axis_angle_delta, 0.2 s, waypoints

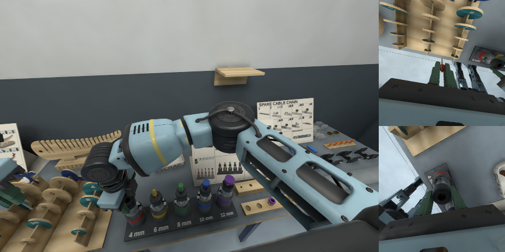R 332 148 155, 1 0 -100, 98 -20 1, 41. L 329 387 274, 0 1 -100, -1 -100 -1, 10. Base. Head -10 36. Camera 104 -16 605, 80 -15 -58, -18 -98 0

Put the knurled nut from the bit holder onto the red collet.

right position: 0.0 0.0 -0.5; rotation: 0.06 -0.01 -1.00 8.0; gripper: 3.1
left position: 0.0 0.0 0.0; gripper: 0.0
base: 0.0 0.0 0.0
